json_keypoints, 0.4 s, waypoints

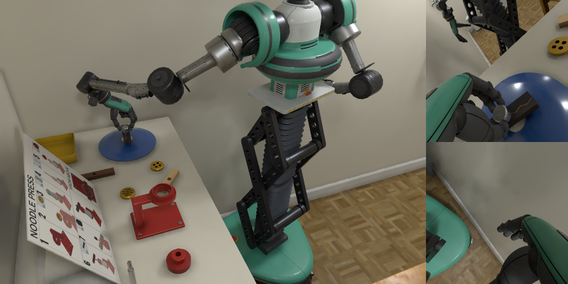R 134 -199 820, -42 -1 -91, 91 3 -42, 96, tips 15 -12 123, 21 106 124, 4 106 125, -13 107 122, -28 104 102. L 347 520 965, 0 0 -100, 42 91 0, 22, tips 15 -29 124, 24 -67 126, 6 -65 125, -10 -40 66, -21 -40 59. Base. Camera -757 959 1711, 63 -51 -58, -62 -79 1
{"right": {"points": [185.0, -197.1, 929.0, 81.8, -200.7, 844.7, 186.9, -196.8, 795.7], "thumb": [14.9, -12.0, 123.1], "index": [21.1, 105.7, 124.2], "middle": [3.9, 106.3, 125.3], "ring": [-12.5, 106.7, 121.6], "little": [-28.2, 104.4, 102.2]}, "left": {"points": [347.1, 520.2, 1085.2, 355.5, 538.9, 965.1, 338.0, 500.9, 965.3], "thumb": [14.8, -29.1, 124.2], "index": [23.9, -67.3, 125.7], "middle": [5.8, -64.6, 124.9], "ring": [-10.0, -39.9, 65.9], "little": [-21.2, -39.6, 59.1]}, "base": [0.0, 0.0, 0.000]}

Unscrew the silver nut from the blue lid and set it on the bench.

{"right": {"points": [184.9, -196.7, 929.1, 81.7, -200.4, 844.8, 186.8, -196.5, 795.8]}, "left": {"points": [344.5, 522.2, 1084.0, 343.9, 533.4, 963.9, 342.2, 509.2, 964.1], "thumb": [18.0, -51.3, 115.7], "index": [22.1, -55.5, 121.7], "middle": [5.8, -57.5, 121.0], "ring": [-10.0, -39.8, 60.7], "little": [-20.2, -39.6, 55.8]}, "base": [0.0, 0.1, 0.000]}
